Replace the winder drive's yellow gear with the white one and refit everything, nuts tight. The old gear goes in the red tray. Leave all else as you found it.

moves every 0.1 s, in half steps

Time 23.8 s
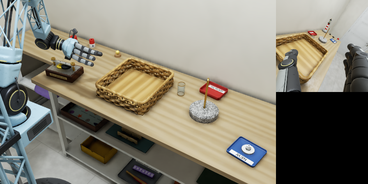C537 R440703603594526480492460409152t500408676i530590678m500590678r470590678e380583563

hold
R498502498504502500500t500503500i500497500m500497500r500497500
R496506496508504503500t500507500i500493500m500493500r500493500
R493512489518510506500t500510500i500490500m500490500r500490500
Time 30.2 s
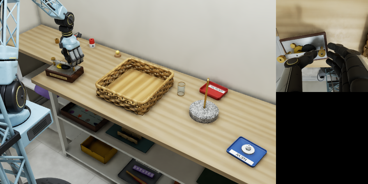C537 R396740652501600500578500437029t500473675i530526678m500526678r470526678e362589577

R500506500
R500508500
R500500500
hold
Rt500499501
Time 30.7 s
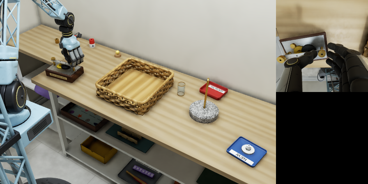C537 R396741652500600501578500437029t500473675i530526678m500526678r470526678e363589577

hold
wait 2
R500498500t500499500
R500496500498506502500
R500496500498540502500
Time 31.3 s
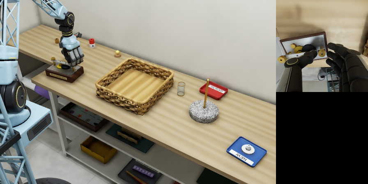C537 R396740652500600500575500434030t500472676i530526678m500526678r470526678e363589577

R500500500500578500500
R498500500500600500500
R498500500500604500500
R502500500500604500500
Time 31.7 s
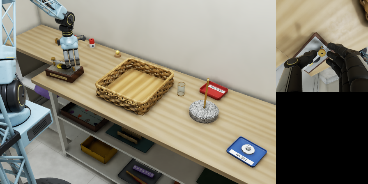C537 R396740652499600500517500401030t500472676i530526678m500526678r470526678e355591579

R500500500500602498500
R500500500500596500500t500502500i500497500m500497500r500497500
R500500500500568500500t500505500i500494500m500494500r500495500
R502502500500540500500r500495500e467512511
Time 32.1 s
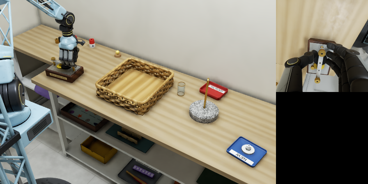C537 R396740652499600500461500408025t500474676i530522678m500523678r470523678e347593581

R500502500498524500500t500505500i500494500m500494500r500494500
R500500500500492500500t500505500i500495500m500499500r500495500e510496497
Rt500502499i500499499m500498499r500499499
Rt500502498i500500499
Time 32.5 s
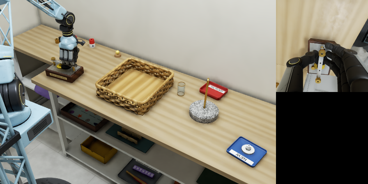C537 R397740652499600500462500408022t500477676i530518678m500522679r470518678e347593581

Rt500504498i500499499m500494498r500499499
Rt500504499m500495499
R500500500500496500500t500506499i500497500m500493499r500497500
R498500500500486500500t500510497i500496499m500492498r500496499
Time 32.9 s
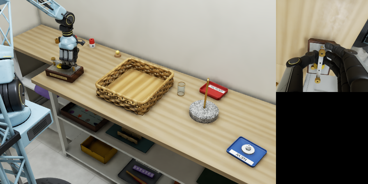C537 R396740652500600500464500407020t500478675i530516677m500521679r470517677e347593581

R498500500500472500500i500496499m500491497
R498500500500460500500
R498502498500450500500
R500502498500442500500
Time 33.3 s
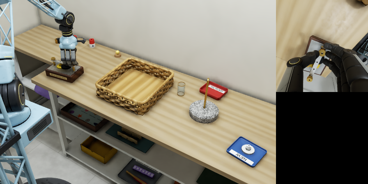C537 R396740652500600500492500400018t500480675i530513676m500521679r470515676e350592580

R500502498500430500500t500507498
R500502498500414500500
R500502498500400500500
R500502498500396500500m500491497
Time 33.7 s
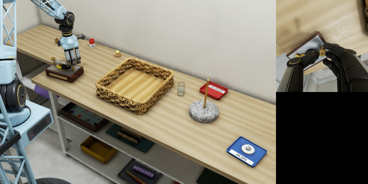C537 R396740652500600500552500414018t500480675i530513676m500521679r470514676e357590578

R500502500500396500500
R500502500500396500500
R500502500500396500500
R500502500500396500500
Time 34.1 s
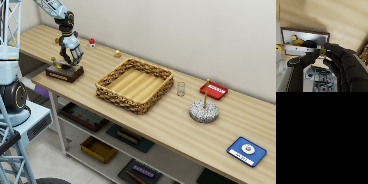C537 R396740652500600500595500470018t500480675i530513676m500521679r470514676e365589576

R502502500500396500500
R502502500500396500500
R502502500500396500500
R502502500500396500500
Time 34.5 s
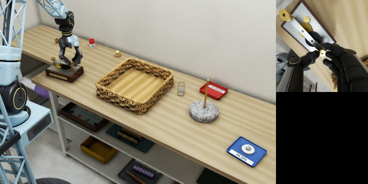C537 R396740652500600500591500541018t500480675i530513676m500521679r470514676e373588574

R500502500500396500500
R500502502500396500500
R500502502500396500500
R500502502500396500500
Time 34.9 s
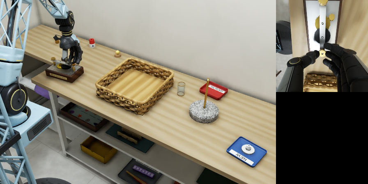C537 R396740652500600500541500591017t500480675i530513676m500521678r470514676e381588572

R502502500500396500500
R502504502500396500500
R500504502500396500500
R500502502500396500500e551510490
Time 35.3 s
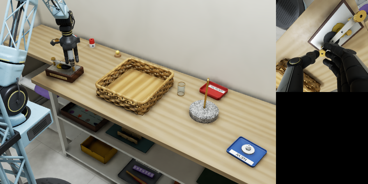C537 R396740651500600500469500595017t500480675i530513676m500521678r470514676e389589570

R500502502500396500500
R500504502500396502500
R500504502500396502500
R500504502500396500500
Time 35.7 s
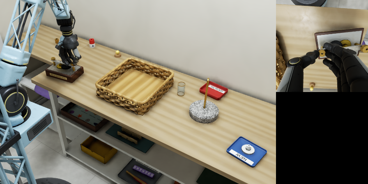C537 R396740652500600500414500551017t500480675i530513676m500521678r470514676e399591568

R498504502500396500500
R498504502500394500500
R498504500500396502500t500506498m500491497
R498504500500396502500t500505498
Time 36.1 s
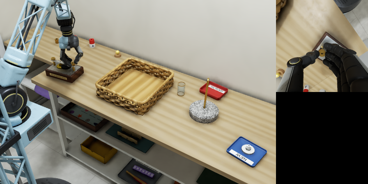C537 R396739652500600500402500480017t500480675i530513676m500520678r470514676e408594566

R498504500500396500500
R498504500500396500500t500504499i500501501m500492498r500500501
R498504500500396500500
R498504500500396502500
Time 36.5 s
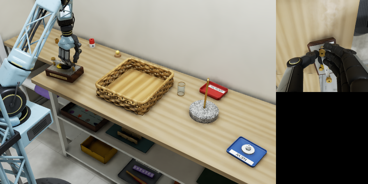C537 R396739652501600500440500420017t500479675i530514677m500520679r470515677e418599564

R498504500500396502500
R500504500500396500500
R498504500500398500500
R498504500500404500500t500504499m500494498e557544493
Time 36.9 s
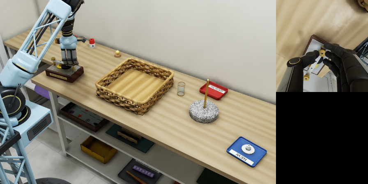C537 R396739652500600500507500400017t500479675i530514677m500520679r470515677e428605562

R498504500500428500500t500501500m500498499e559548495
R500506500500454500500t500499500m500501500e553548495
R498504500500478500500i500501500r500501500
Rt500498500i500502500r500502500
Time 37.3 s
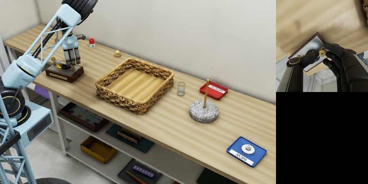C537 R396740652500600501536500407020t500479675i530514677m500522679r470515677e437613560

Rt500498500m500501500
R500504498t500496500i500504500m500503500r500504500
Rt500494500i500508500m500505499r500508500
Ri500509500m500504499r500508500
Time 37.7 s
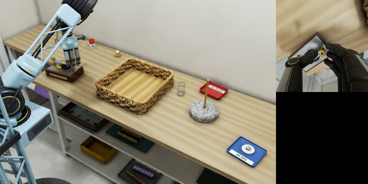C537 R396740652500600500536500407028t500474676i530520677m500525678r470520677e438613560

R500500500m500502499
R500500500498506500500t500499500i500504501r500504501
R500500500498538500500m500499500
R500500500500574500500
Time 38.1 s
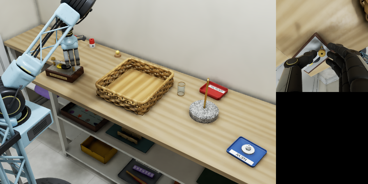C537 R396740652500600499527499404031t500472676i530525678m500526678r470525678e436612561

R500500502502596500500
R500500500500600500500e457466506
R500500500500600502500
R500500500500602500500
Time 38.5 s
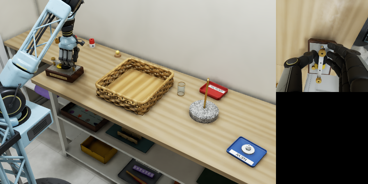C537 R396740652500600500452500412030t500472676i530526678m500526678r470525678e428605562

R500500500500604500500
R498500500500604500500
R500500500500604500500
R500500498500604500500
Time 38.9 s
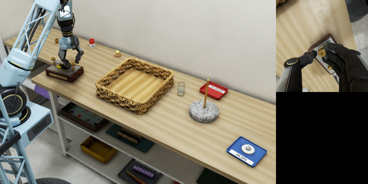C537 R396740652500600500406500466030t500472676i530526678m500526678r470525678e416599564

R500500500500602500500
R500500500500602500500
R500500500500604500500
R498500500500604500500
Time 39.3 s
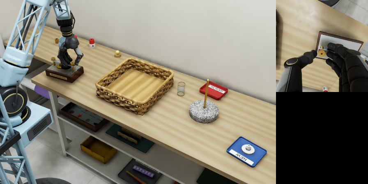C537 R396740652500600500407500537030t500472676i530526678m500526678r470525678e406594566

R500500500500604500500
R500500498500604500500
R500500500500604500500e463490509
R500500500500602500500
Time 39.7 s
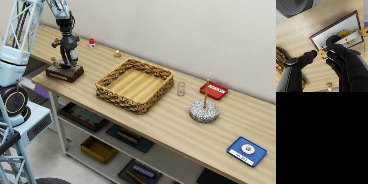C537 R396740652500600500455500590030t500472676i530526678m500526678r470525678e397591568

R500500500500602502500
R500500500500604500500
R500500500500604500500
R500500500500604500500
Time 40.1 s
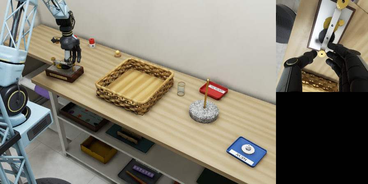C537 R396740652500600500526500597030t500472676i530526678m500526678r470525678e389590570

R500500498500604500500
R500500498500604500500
R500500500500602500500
R500502500500602500500
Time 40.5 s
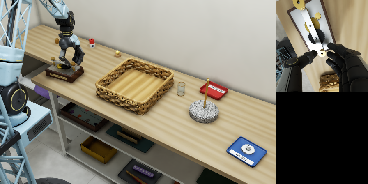C537 R396740652500600500578500562030t500472676i530526678m500526678r470525678e380589572

R500500500500604500500
R498500500500604500500
R500500500500604498500
R500502498500604498500
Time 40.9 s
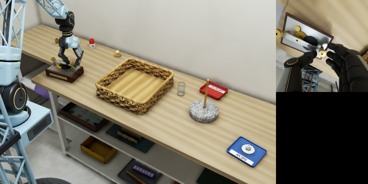C537 R396740652500600500599500485030t500472676i530526678m500526678r470525678e372589574

R500500498500604500500
R500500500500602500500
R500500500500602500500e465504511
R498502500500604500500
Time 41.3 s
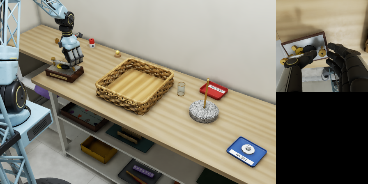C537 R396740652500600500564500424030t500472676i530526678m500526678r470525678e364589576

R500500500500604500500
R500500500500604500500
R500500500500600500500t500501500i500498500m500499500r500498500
R500500498500588500500t500504500i500494500m500495500r500495500
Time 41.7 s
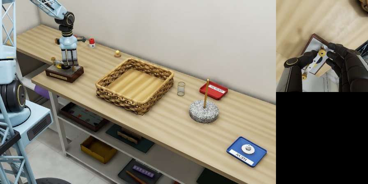C537 R396740652500600500499500400029t500472676i530525678m500525678r470525678e356590579

R502502500498570500500
R500502500498542500500t500504500i500494500m500495500r500495500
Rt500504500i500495500m500495500r500495500
Rt500504500m500501500
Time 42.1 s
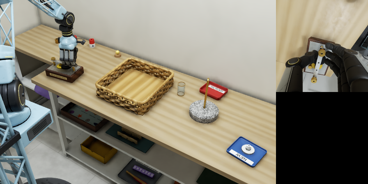C537 R396740652500600500473500404021t500476676i530518678m500521678r470519678e351592580

Rt500502499i500499499m500499499r500499499
Rt500505498i500499499m500498499r500499499
R500500500500478500500t500507497i500498498m500495498r500498498
R500500500500440500500r500498499
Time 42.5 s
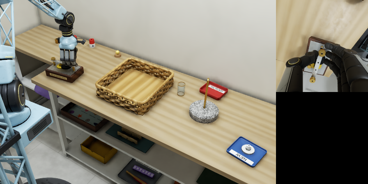C537 R396740652500600500478500402021t500477675i530517677m500521678r470517677e352592580

R500500498500408500500t500507497i500497499m500494498r500497499
R502498498500396500500t500507498m500494499
R500500498500396500500r500499500
R500500500500396500500
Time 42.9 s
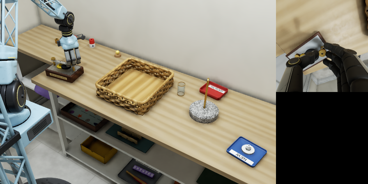C537 R396740652500600500551499414020t500478675i530514676m500521678r470515676e359590578

R502500500500396500500
R502500500500396502500m500493498r500499500e552494485
R502500500500396502500
R502500500500396502500
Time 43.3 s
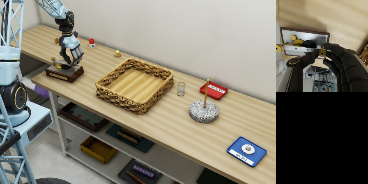C537 R396740652500600499592500462019t500478675i530514676m500521678r470514676e369589575

R500500500502396500500
R500500500502396500500i500499500
R500500500500396500500
R500500502500396500500
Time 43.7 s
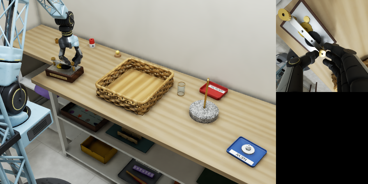C537 R396740651501600500594500533019t500478675i530513676m500521678r470514676e376589573

R500500502500396502500m500492498
R500500500500396502500
R500502502500396500500
R500500502500396500500
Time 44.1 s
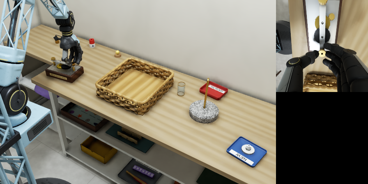C537 R396740652500600500540500591019t500478675i530513676m500521678r470514676e384589571

R500500502500396500500
R500502502500396500500
R498502500500396500500t500507498
R498502500500396500500e553512491
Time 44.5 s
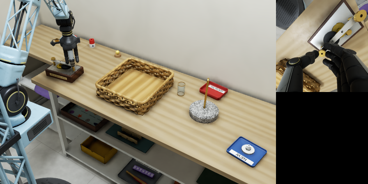C537 R396740652501600500469500595019t500478675i530513676m500521678r470514676e392590569

R498502500500396500500
R498502500498396502500
R498502500498396502500
R500502500500396500500
